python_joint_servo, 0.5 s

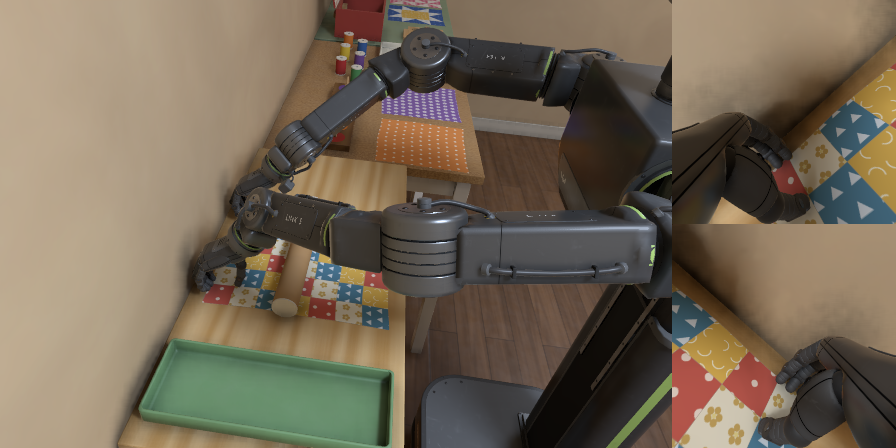R joints 91 16 -124 61 -107 39 -116, 685 -113 17, -3 -1 -100, 100 0 -3, 35, tips 13 15 105, 18 64 105, 3 64 105, -10 64 102, -23 66 92. L joints 87 13 -116 58 67 -44 65, 685 79 17, -3 1 -100, -100 -1 3, 36, tips 13 -15 105, 18 -64 105, 3 -64 105, -10 -64 102, -23 -66 92. Torso joints 700. Base. Camera 444 664 661, 6 -77 -63, -99 -14 7
right.servo_j([1.591, 0.275, -2.169, 1.063, -1.873, 0.677, -2.027])
right.gripper.move(0.035)
right.move_thumb(0.013, 0.015, 0.105)
right.move_index(0.018, 0.064, 0.105)
right.move_middle(0.003, 0.064, 0.105)
right.move_ring(-0.010, 0.064, 0.102)
right.move_little(-0.023, 0.066, 0.092)
left.servo_j([1.520, 0.226, -2.028, 1.017, 1.164, -0.775, 1.133])
left.gripper.move(0.036)
left.move_thumb(0.013, -0.015, 0.105)
left.move_index(0.018, -0.064, 0.105)
left.move_middle(0.003, -0.064, 0.105)
left.move_ring(-0.010, -0.064, 0.102)
left.move_little(-0.023, -0.066, 0.092)
torso.move(0.700)
base.move(0.000, 0.000, 0.000)

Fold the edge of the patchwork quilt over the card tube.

right.servo_j([1.580, 0.271, -2.171, 1.053, -1.879, 0.669, -2.024])
right.move_thumb(0.013, 0.016, 0.105)
right.move_index(0.018, 0.063, 0.105)
right.move_ring(-0.010, 0.062, 0.102)
right.move_little(-0.023, 0.064, 0.092)
left.servo_j([1.507, 0.221, -2.029, 1.006, 1.157, -0.767, 1.135])
left.gripper.move(0.035)
left.move_thumb(0.013, -0.016, 0.105)
left.move_ring(-0.010, -0.061, 0.102)
left.move_little(-0.023, -0.064, 0.092)
